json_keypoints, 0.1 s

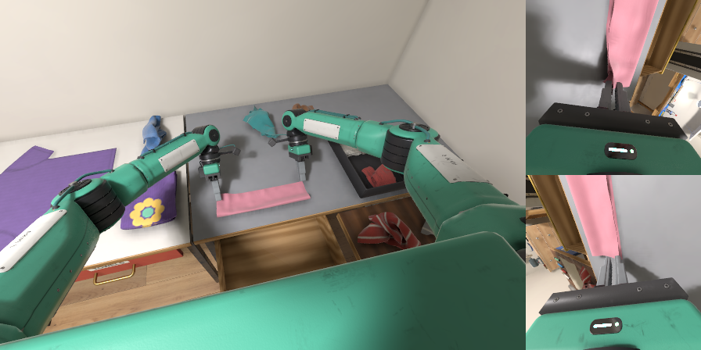R 568 -258 828, -67 -1 -75, 75 2 -67, 7. L 551 51 827, -66 -2 -75, -75 -2 66, 8. Base. Head -12 54. Camera 129 -16 1508, 57 -12 -81, -21 -98 0
{"right": {"points": [647.6, -256.4, 917.7, 557.6, -258.0, 837.2, 577.7, -257.5, 819.2]}, "left": {"points": [630.4, 52.6, 916.8, 540.2, 50.5, 836.5, 561.1, 51.0, 817.9]}, "base": [0.0, 0.0, 0.000], "head": [-0.211, 0.942]}

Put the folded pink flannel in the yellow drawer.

{"right": {"points": [649.0, -256.0, 919.5, 556.4, -257.6, 841.3, 581.8, -257.1, 818.7]}, "left": {"points": [631.0, 53.2, 917.7, 538.5, 51.0, 839.5, 563.8, 51.5, 816.9]}}
